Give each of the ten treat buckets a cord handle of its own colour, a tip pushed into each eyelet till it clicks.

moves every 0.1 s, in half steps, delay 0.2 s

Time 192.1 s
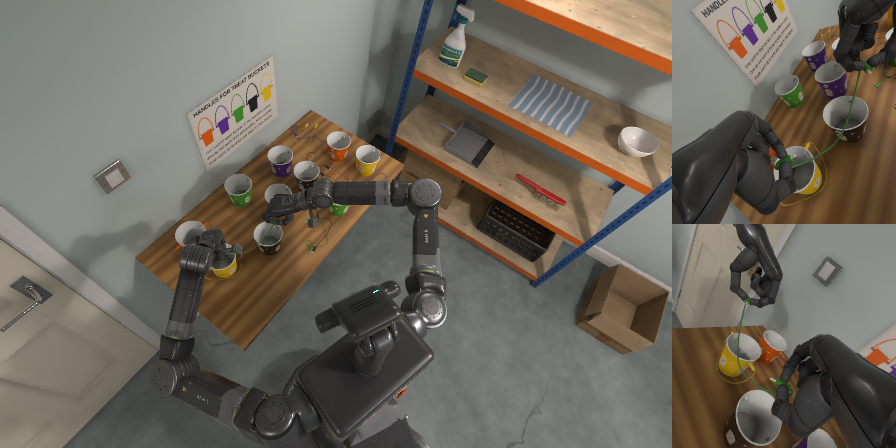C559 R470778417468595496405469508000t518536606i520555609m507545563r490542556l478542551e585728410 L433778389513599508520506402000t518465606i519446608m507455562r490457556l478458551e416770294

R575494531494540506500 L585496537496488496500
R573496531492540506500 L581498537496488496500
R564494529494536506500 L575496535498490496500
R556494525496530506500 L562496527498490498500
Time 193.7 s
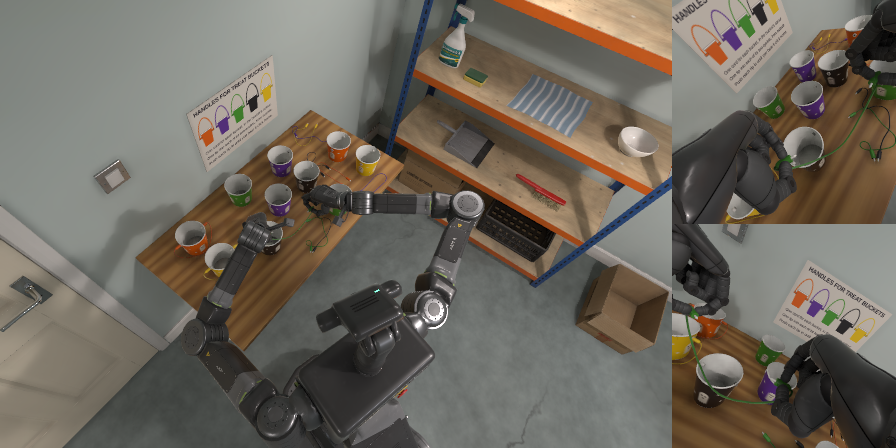C559 R498777430459591507426462556000t518536607i519555608m507545563r490542556l478542551e613732403 L465778404517598507535500406000t518465606i519446608m507455562r490457556l478458551e431769317

L498498496
hold
hold
hold
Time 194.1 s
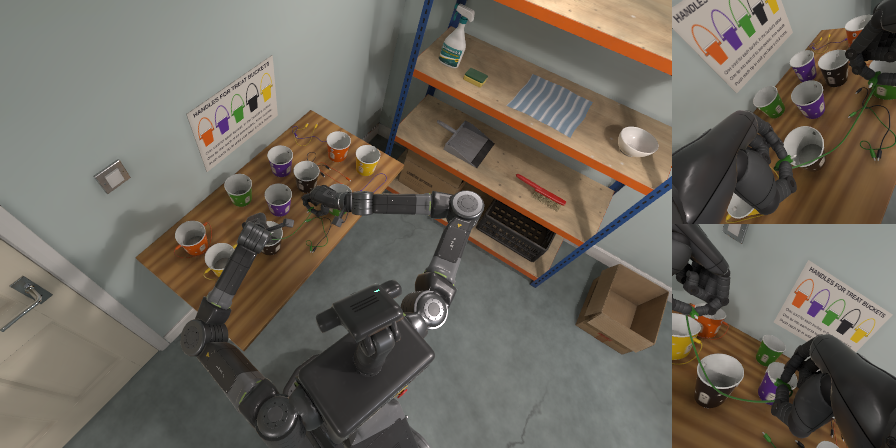C559 R498777430459591507426462556000t518536607i519555608m507545563r490542556l478542551e613732403 L464778404517598507535501406000t518465606i519446608m507455562r490457556l478458551e430769317

B502498500
B508493500
B517485500
L502500506498500500500 B527477500
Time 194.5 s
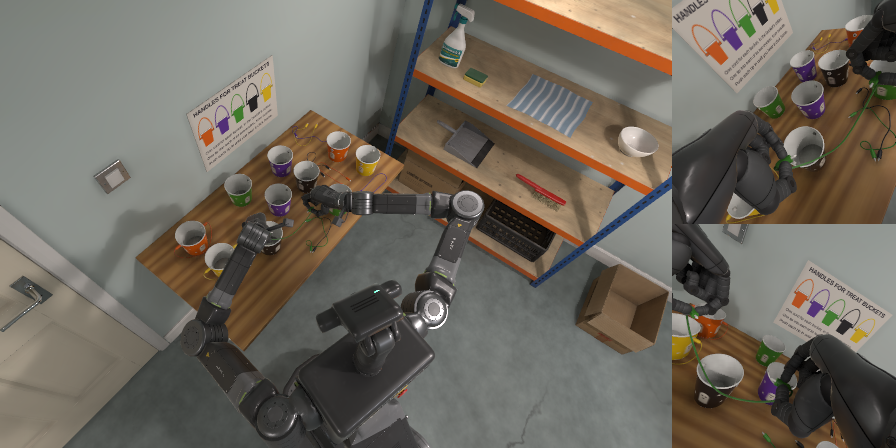C559 R498777430459591508426462556000t518536607i519555608m507545563r490542556l478542551e613732403 L464778404517598507535501406000t518465606i519446608m507455562r490457556l478458551e430769317

B535470500
R498504508498500500500 L500502508 B542465500
B546461500
R498498500 B549459500
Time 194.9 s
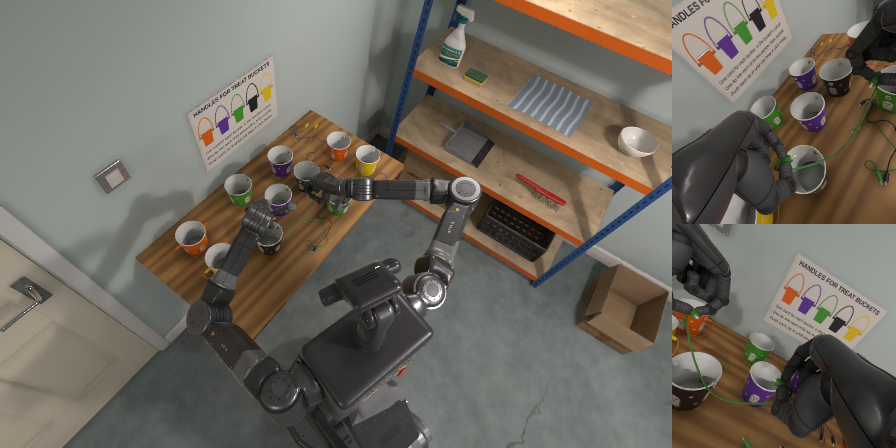C559 R499777447459591508426462556000t518536607i519555608m507545563r490542556l478542551e614732417 L465778421517598507535500406000t518465606i519446608m507455562r490457556l478458551e432769331

B548459500
B546460500
B542464500
B537469500
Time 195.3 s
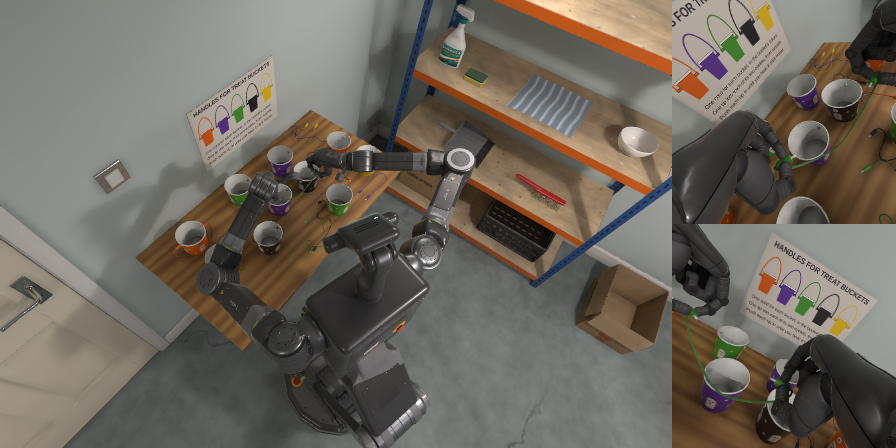C559 R500778475459591507426463556000t518536607i519555608m507545563r490542556l478542551e615732444 L467778449517598506535500406000t518465606i519446608m507455562r490457556l478458551e433769358

B530475500
B521482500
B511490500
hold
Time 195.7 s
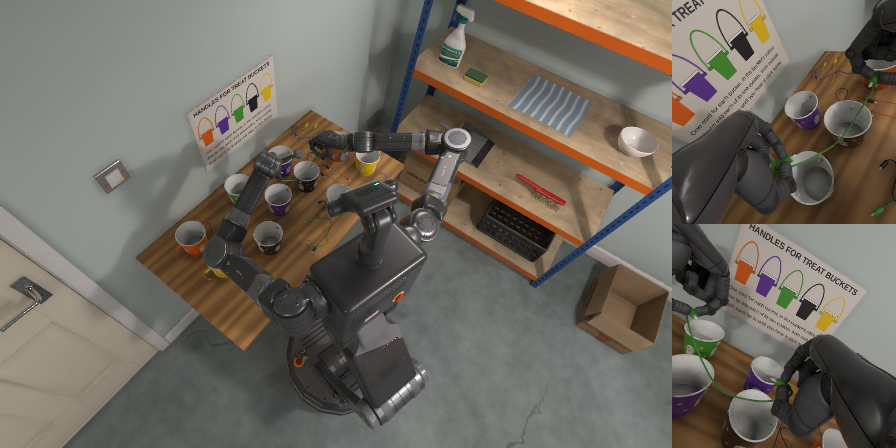C559 R502778496459591507426463556000t518536607i519555608m507545563r490542556l478542551e617732468 L468778470517598506535500406000t518465606i519446608m507455562r490457556l478458551e434769382

hold
R500496494
hold
hold
